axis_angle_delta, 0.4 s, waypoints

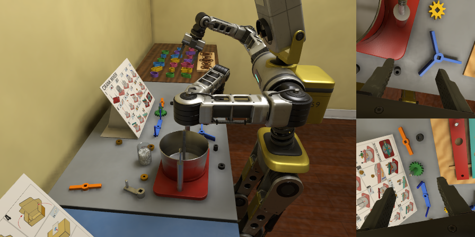R 405 -391 299, 37 0 -93, -93 2 -37, 64. L 291 -39 161, 20 -9 -97, 4 -99 10, 64. Base. Camera 306 887 705, 9 -85 -52, -99 -11 0

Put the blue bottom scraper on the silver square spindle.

right position: 0.0 0.0 0.0
left position: -1.7 -6.1 -6.2; rotation: 0.15 -0.04 -0.99 28.5
base: 0.0 0.0 0.0
